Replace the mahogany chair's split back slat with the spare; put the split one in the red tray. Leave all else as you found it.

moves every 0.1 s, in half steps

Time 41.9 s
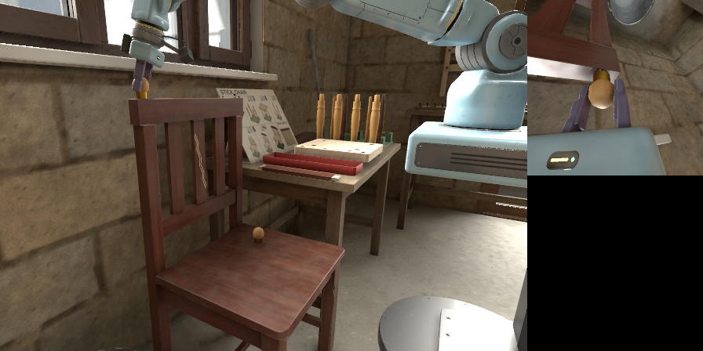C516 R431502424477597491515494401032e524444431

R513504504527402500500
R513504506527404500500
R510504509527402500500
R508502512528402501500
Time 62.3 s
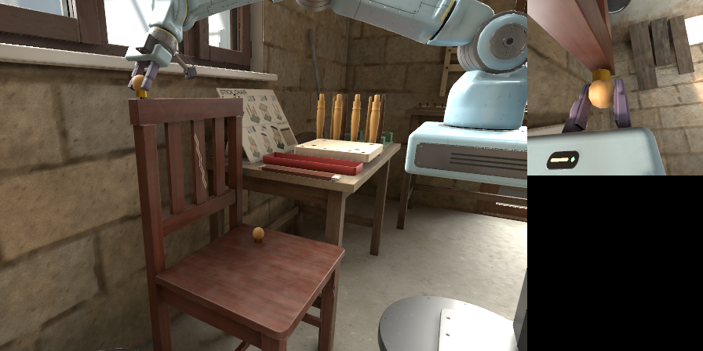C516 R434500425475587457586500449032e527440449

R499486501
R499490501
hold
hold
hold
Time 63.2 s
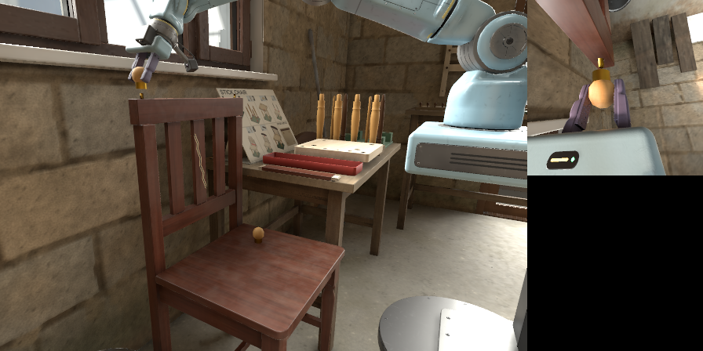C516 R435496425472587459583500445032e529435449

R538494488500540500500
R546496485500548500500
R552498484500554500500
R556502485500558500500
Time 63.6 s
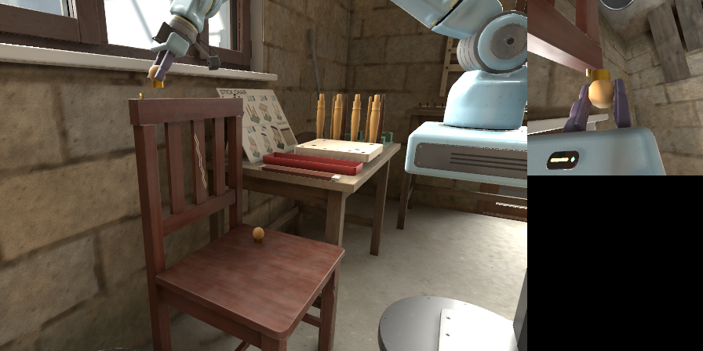C516 R444495422460587471559500419032e539416444

R563516487500564500500
R567530488500568500500
R565552491500562500500
R556578497500554500500
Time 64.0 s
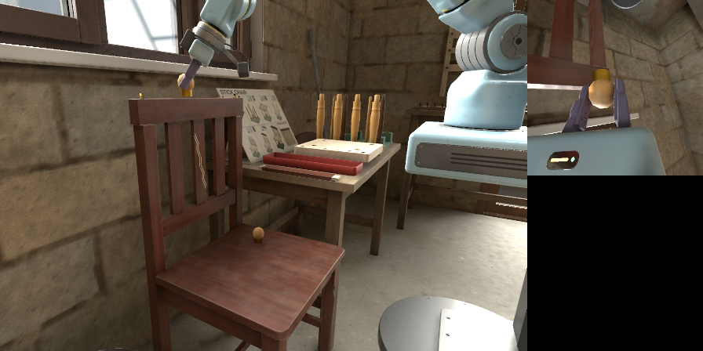C516 R458502420451587492515500401032e547406427

R543596506500538500500
R529604510501522499500
R518610513501510499500
R513610512500504500500
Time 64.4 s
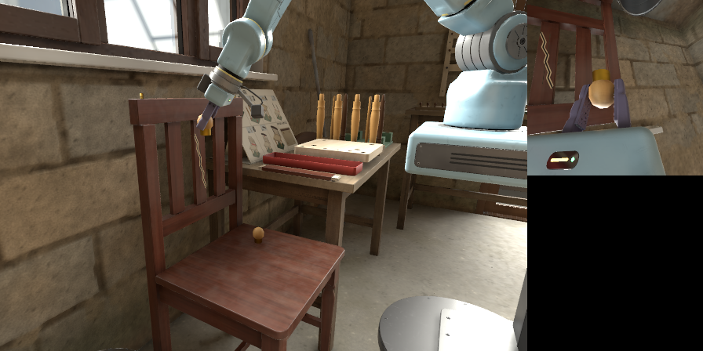C516 R465524421450587503495500400032e540414419

R512610516500504500500
R511608515
R511610512500502500500
R511608515
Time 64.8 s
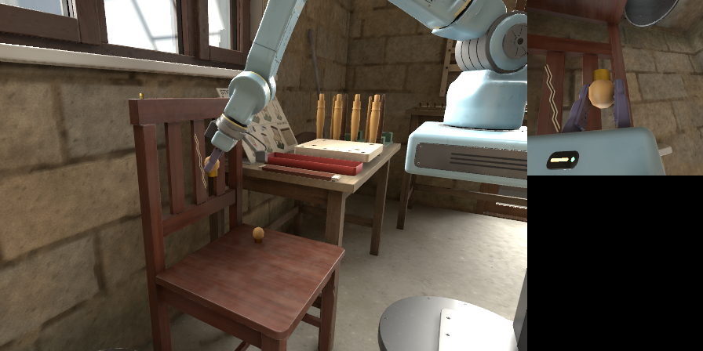C516 R468548425451587504493500400032e530430424

R511608515500502500500
R511608515
R511608512500502500500
R509606514500504500500
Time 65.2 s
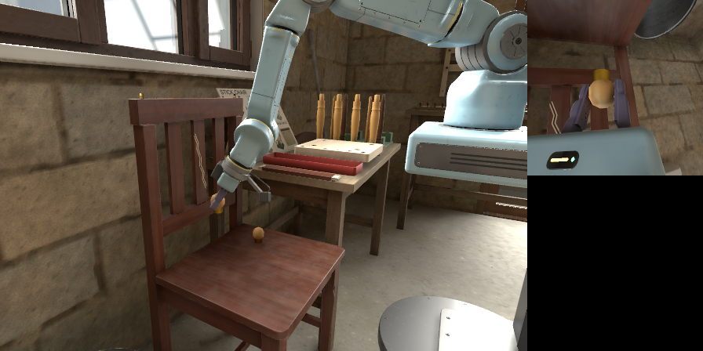C516 R470571428451587504492500400032e523450428

R511608515
R511606515
R512602513500502500500
R511596512
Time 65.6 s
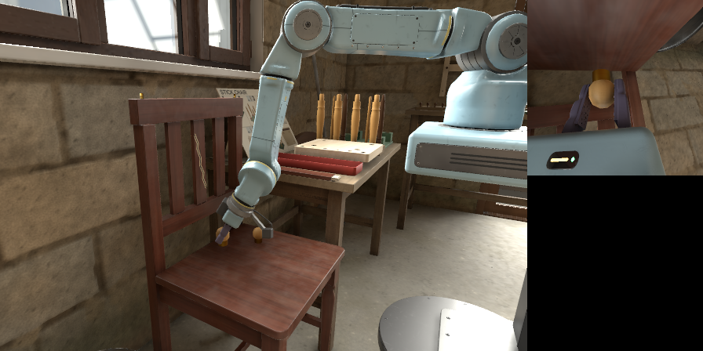C516 R472595431451587505490500401032e519471431

R508574509501502501500
R505548507
R503528503
R501520501
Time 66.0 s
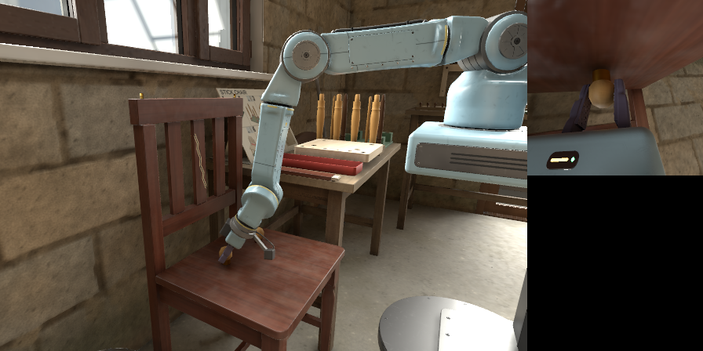C516 R474607432451587506489501401032e520483432

R500512500
hold
hold
R500500500
hold
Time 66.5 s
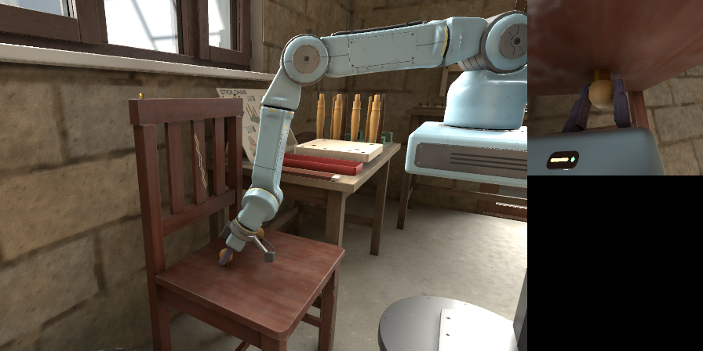C516 R474608432450587506489501401032e520484432

hold
hold
R500500500500500500510
R500500500500500500508
hold
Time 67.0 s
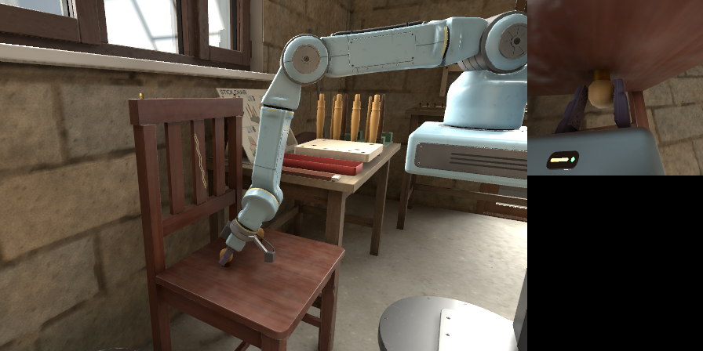C516 R474608432450587506489501401042e520484432

hold
R500500500500500500512
R500498497
R501494493500500500512
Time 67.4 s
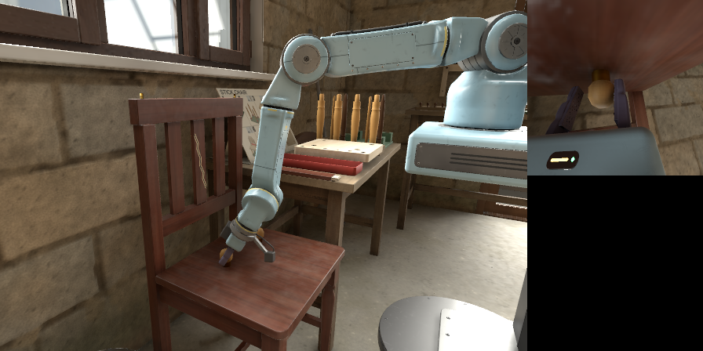C516 R474608432451587506489501401052e520484432

R504482493
R508468494
R514448494
R515434495500500500516
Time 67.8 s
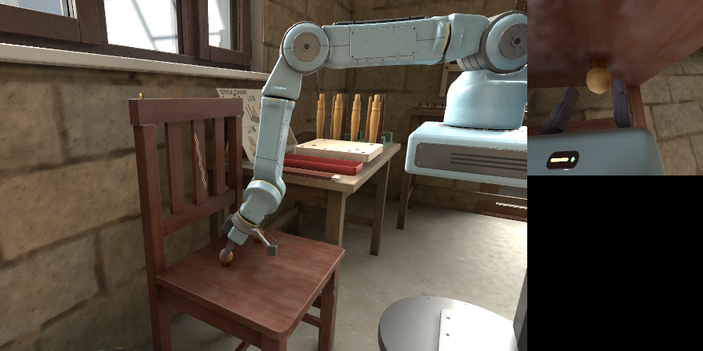C516 R475601431450587506489501401055e519477431

R508432494510496504500
R500436492520492507500
R492426488532486510500
R488410489540484512500
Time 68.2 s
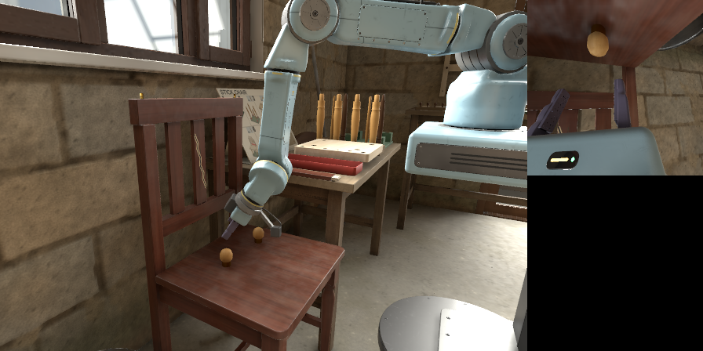C516 R476586429446583515495514401071e521463418

R487404488545482513500
R484408491546482514500
R480414495546484514500
R476414494546484514500
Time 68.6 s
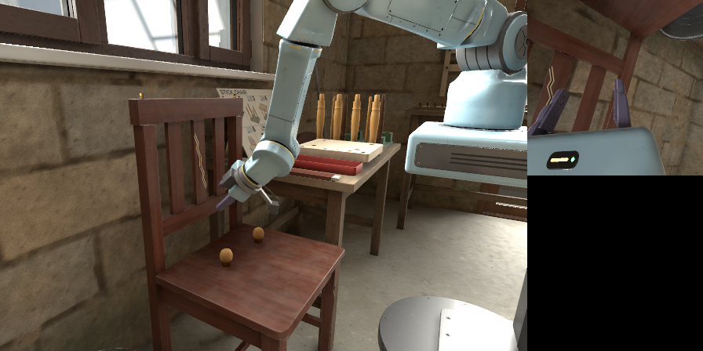C516 R473566428435569532504546411071e530455392

R473418497546486512500
R470422500547486510500
R468426503547486510500e544528424
R465428506547488513500e539536435
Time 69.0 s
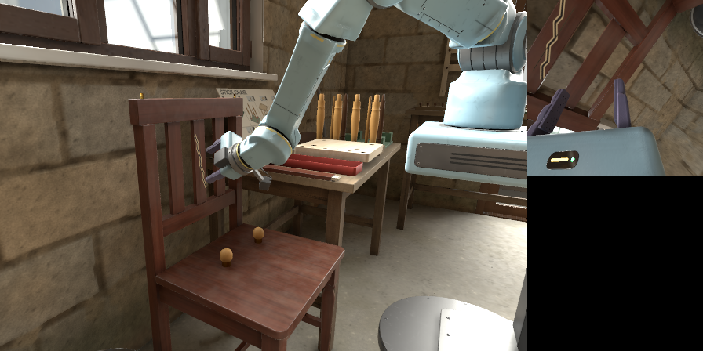C516 R466548428426550545508573432071e540457373

R462434509547488513500
R458438511549488511500
R454440513550490510500
R454444513547490510500
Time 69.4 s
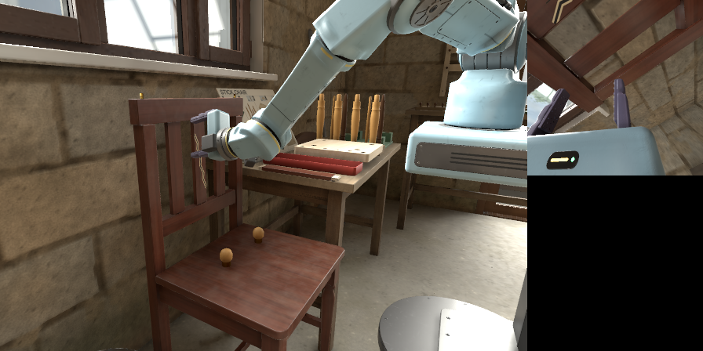C516 R458534430418526552506593463071e546468364

R455448514547490510500
R458450514544492510500
R465460509536494508500
R476472508524496506500
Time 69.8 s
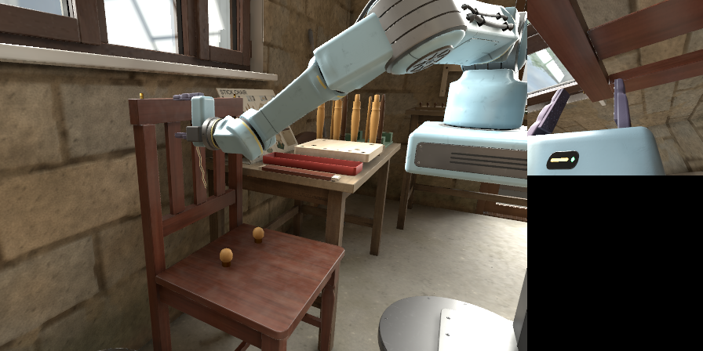C516 R449524433414504551501600494071e547481363

R488486505513496504500
R496496502504498501500
hold
R500502500
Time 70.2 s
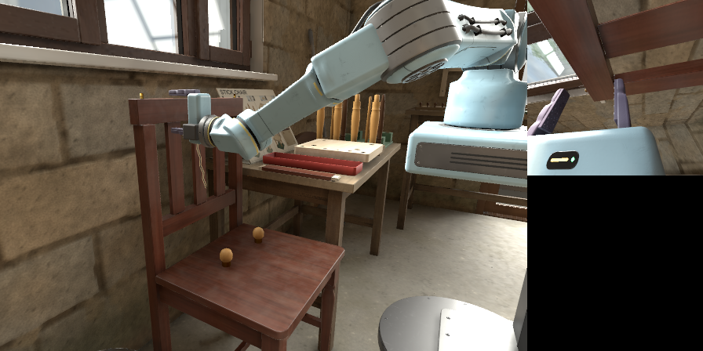C516 R447522434413500550500600500071e547483363

hold
hold
hold
R485498511
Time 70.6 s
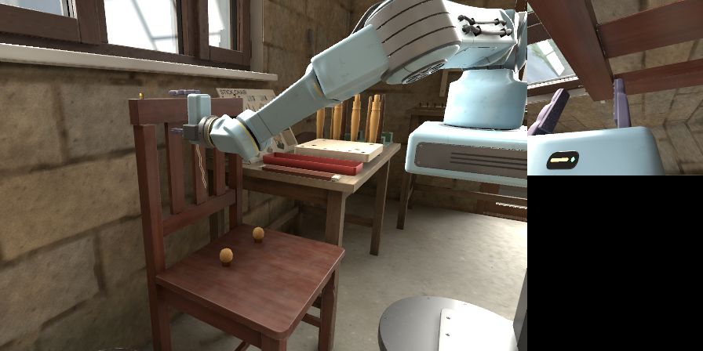C516 R447522434413500550500600500071e547483363

R469498523
R456496531500502500500
R454494531
R463494526
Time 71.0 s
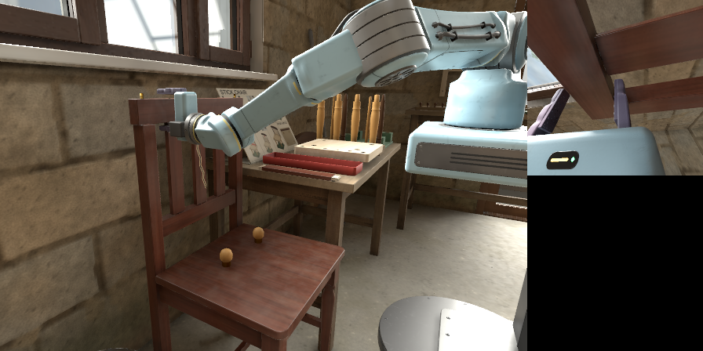C516 R437521440414500551500600500071e541484370

R473494519500500500489
R485494508
R495494503
hold
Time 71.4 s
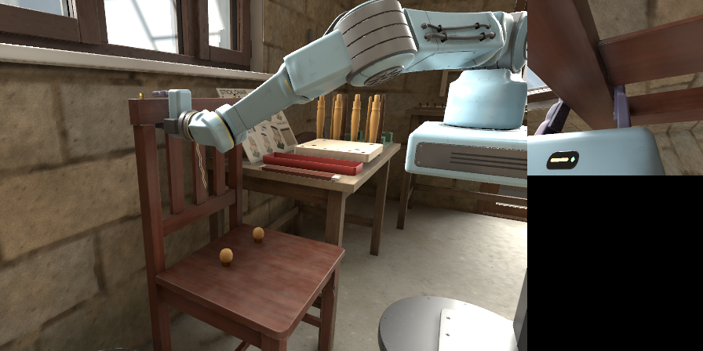C516 R435520442414500551500600500060e538484374

hold
R500500500500500500460
R500500500500500500460
R500500500500500500460
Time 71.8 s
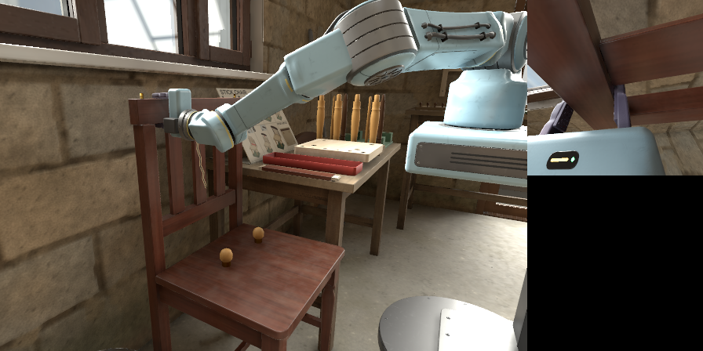C516 R435520442414500551500600500055e538483374

R500500500500500500490
R500500500500500500490
R500500500500500500490
hold
R500496500
R500494500501500499500
hold
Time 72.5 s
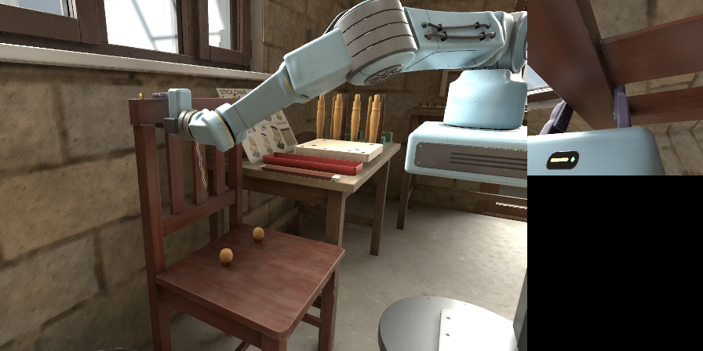C516 R435520442414500551500600500054e538483374

R500492500
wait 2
R500490500
R500486500503500500500
R500482500
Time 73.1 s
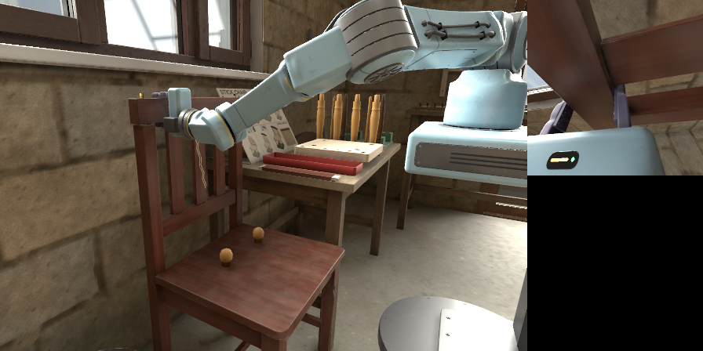C516 R435519442414501551501600500054e538483374

R500478500503500500500
R500476500
R500478500
R500474500501500501500
